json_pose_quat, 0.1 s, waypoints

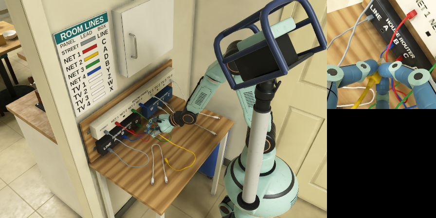R 469 166 231, 74 28 -61, 44 -89 14, 6, tips 0 -14 145, 3 2 145, -12 9 145. Base. Camera -186 913 1200, 46 -61 -64, -80 -60 -1
{"arm": {"position": [0.469, 0.166, 0.231], "rotation": [0.041, -0.866, -0.233, -0.441], "gripper": 0.006, "thumb": [0.000, -0.014, 0.145], "index": [0.003, 0.002, 0.145], "middle": [-0.012, 0.009, 0.145]}, "base": [0.000, 0.000, 0.000]}

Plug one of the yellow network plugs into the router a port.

{"arm": {"position": [0.531, 0.195, 0.157], "rotation": [-0.059, -0.862, -0.232, -0.447], "gripper": 0.000, "thumb": [0.000, -0.003, 0.139], "index": [-0.003, -0.002, 0.141], "middle": [0.001, -0.002, 0.136]}}
